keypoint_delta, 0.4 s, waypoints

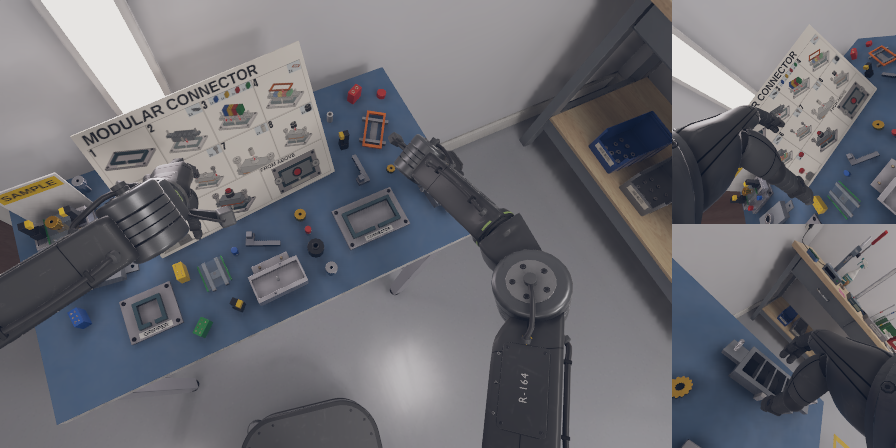R 251 812 419, 0 100 0, 87 0 49, 58, tips 13 4 105, 20 74 106, 5 74 105, -8 34 55, -17 33 50. L -192 588 252, 0 100 0, 22 0 -98, 81, tips 13 11 103, 20 -89 104, 5 -90 105, -8 -34 56, -18 -33 50. Base. Camera 1711, 4 94 35, 100 -4 0

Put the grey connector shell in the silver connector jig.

R501525500503499501495499497t500502500i500498500m500497500r500500500l500500500 L500500500500500500500500500t500500500i500500500m500500500r500500500l500501500
